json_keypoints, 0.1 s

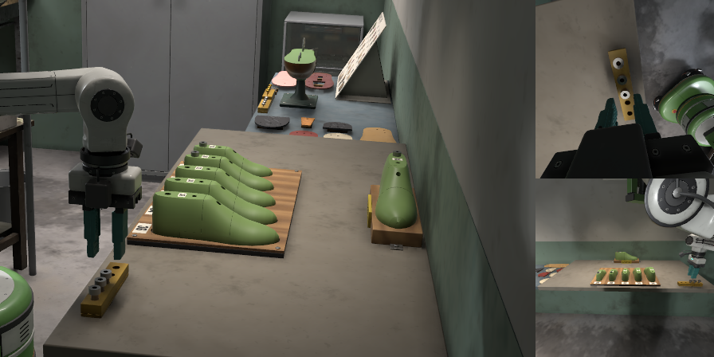R 772 54 76, 0 0 -100, -63 -78 0, 28. Base. Camera 1854 -397 566, -79 53 -31, 55 84 5
{"arm": {"points": [772.3, 53.8, 195.9, 787.6, 73.1, 76.0, 757.0, 35.6, 75.8]}, "base": [0.0, 0.0, 0.000]}

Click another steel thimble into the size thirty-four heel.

{"arm": {"points": [772.4, 53.8, 178.0, 787.6, 73.1, 58.1, 757.0, 35.6, 57.9]}}
